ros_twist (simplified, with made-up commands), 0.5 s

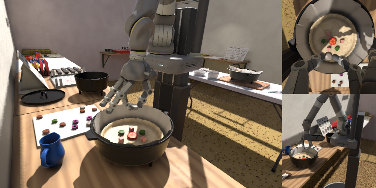R 420 181 180, 2 -1 -100, 98 -21 3, 22, tips 0 -25 176, 30 118 162, 0 20 179, -30 120 161. Base. Camera 810 601 439, -66 -66 -35, -72 70 5

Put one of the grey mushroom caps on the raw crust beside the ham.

twist: {linear: {x: -0.006, y: 0.168, z: -0.046}, angular: {x: 0.00, y: -0.01, z: 0.12}}
gripper: {position: 0.018}
thumb: {thumb_x: 0.000, thumb_y: 0.000, thumb_z: 0.000}
index: {index_x: 0.000, index_y: 0.000, index_z: 0.000}
middle: {middle_x: 0.000, middle_y: 0.000, middle_z: 0.000}
ring: {ring_x: 0.000, ring_y: 0.000, ring_z: 0.000}
cmd_vel: {linear: {x: 0.000, y: 0.000}, angular: {z: 0.000}}
